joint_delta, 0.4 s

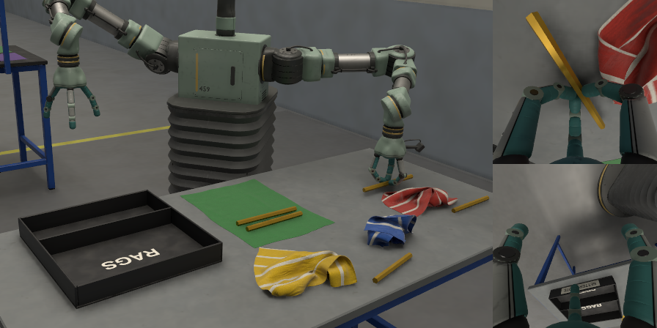R joints -30 130 26 114 -84 80 105, 414 -346 191, 0 0 -100, 0 100 0, 142, tips 0 -82 147, 71 41 147, -71 41 147. L joints 78 114 -97 120 -120 86 29, 187 564 18, 0 0 -100, 67 74 0, 7, tips 0 20 133, 6 -3 135, -6 -3 135. Torso joints 348. Base. Camera 1883 512 655, -92 -21 -34, -24 97 4

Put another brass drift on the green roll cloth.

L496502514502501512495493t500491495i488506490m512507490 B500500500
